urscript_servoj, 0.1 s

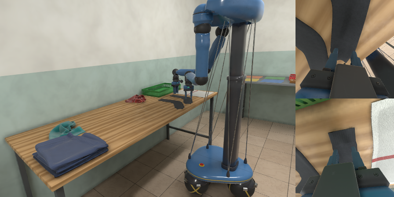R joints -8 16 75 0 -91 11, 528 -156 47, 0 0 -100, -6 -100 0, 39. L joints -46 -7 102 0 -96 -15, 299 -10 46, 0 0 -100, -88 -48 0, 40. Torso joints 776. Base. Camera -480 1525 505, 62 -74 -26, -77 -64 -5
servoj([-0.1334, 0.2744, 1.3163, -0.0027, -1.5904, 0.1939]) # right
rq_move(149) # right
servoj([-0.8008, -0.1150, 1.7830, -0.0018, -1.6718, -0.2681]) # left
rq_move(147) # left
set_torso([0.776])
set_base([0.000, 0.000, 0.0000])

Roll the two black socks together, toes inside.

servoj([-0.1331, 0.2757, 1.3069, -0.0023, -1.5823, 0.1929]) # right
servoj([-0.7984, -0.1170, 1.7779, -0.0012, -1.6644, -0.2690]) # left
set_base([0.000, 0.000, -0.0001])
